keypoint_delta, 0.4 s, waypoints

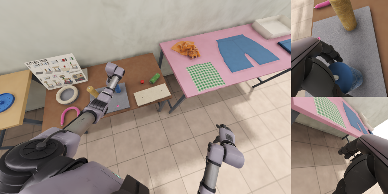R 490 712 31, 24 97 5, 43 -15 89, 96, tips 15 -12 123, 26 105 124, 5 106 125, -16 106 122, -40 102 103. L -291 786 473, 21 94 28, 69 -34 63, 70, tips 15 -4 125, 24 -89 126, 5 -90 125, -11 -40 66, -27 -37 59. Base. Head 28 67. Camera 1629, 0 92 40, 100 0 0

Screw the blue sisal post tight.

R500500500t500500500i500500500m500500500r500500500l500500500 L499501499495503495505497506t500496500i500504500m500505500r500500500l500500500 B500500500
